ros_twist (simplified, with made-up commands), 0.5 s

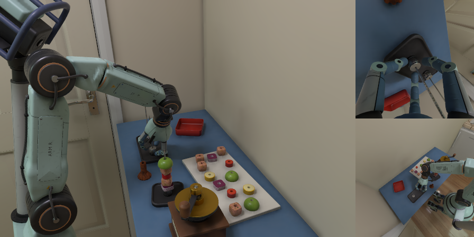R 351 123 36, -6 45 -89, -13 88 45, 35, tips 0 -26 146, 22 13 147, -22 13 147. Base. Camera -15 -738 605, 43 79 -44, 86 -51 -5

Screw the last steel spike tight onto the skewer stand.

twist: {linear: {x: 0.004, y: 0.004, z: -0.001}, angular: {x: 0.00, y: 0.00, z: 1.99}}
gripper: {position: 0.035}
thumb: {thumb_x: 0.000, thumb_y: 0.000, thumb_z: 0.000}
index: {index_x: 0.000, index_y: 0.000, index_z: 0.000}
middle: {middle_x: 0.000, middle_y: 0.000, middle_z: 0.000}
cmd_vel: {linear: {x: 0.000, y: 0.000}, angular: {z: 0.000}}
